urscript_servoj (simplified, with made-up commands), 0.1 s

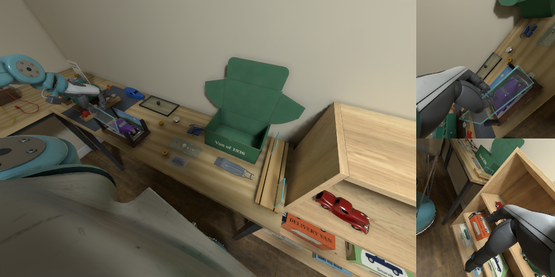R joints -43 27 60 127 89 -83 -59, 200 -440 861, 1 1 -100, 77 64 1, 96, tips 15 -12 123, 21 106 124, 4 106 125. L joints 77 127 -85 102 108 -41 -27, 254 660 977, -5 13 -99, -99 -10 4, 0, tips 14 -39 122, 23 -52 124, 4 -53 124. Torso joints 284. Base. Head 35 50. Camera 140 44 1334, 53 37 -77, 57 -82 0
right: servoj([-0.7536, 0.4712, 1.0449, 2.2142, 1.5558, -1.4474, -1.0261])
right: rq_move(0)
right: set_thumb([0.015, -0.012, 0.123])
right: set_index([0.021, 0.106, 0.124])
right: set_middle([0.004, 0.106, 0.125])
left: servoj([1.3384, 2.2124, -1.4833, 1.7844, 1.8899, -0.7069, -0.4651])
left: rq_move(255)
left: set_thumb([0.014, -0.039, 0.122])
left: set_index([0.023, -0.052, 0.124])
left: set_middle([0.004, -0.053, 0.124])
set_torso([0.284])
set_base([0.000, 0.000, 0.0000])
set_head([0.6109, 0.8738])

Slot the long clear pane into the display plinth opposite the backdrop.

left: servoj([1.3410, 2.2085, -1.5027, 1.7830, 1.8844, -0.6899, -0.4699])
left: set_thumb([0.015, -0.049, 0.119])
left: set_index([0.021, -0.048, 0.121])
left: set_middle([0.004, -0.050, 0.123])
set_head([0.6090, 0.8734])
